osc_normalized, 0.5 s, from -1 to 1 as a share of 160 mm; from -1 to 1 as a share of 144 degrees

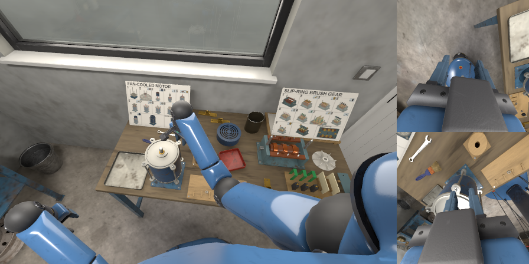R 568 -41 285, 13 5 -99, -75 -64 -13, 27. L 333 443 223, 13 12 -99, 67 -75 0, 58. Base. Head -13 53. Camera 103 -16 953, 59 -13 -80, -22 -98 0

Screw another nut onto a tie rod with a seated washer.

[-0.426, -0.383, -0.307, -0.039, -0.004, 0.290, 0.43, 0.000, 0.000, 0.000, 0.000, 0.000, 0.000, -0.22, 0.000, 0.000, 0.000, 0.000, 0.000]
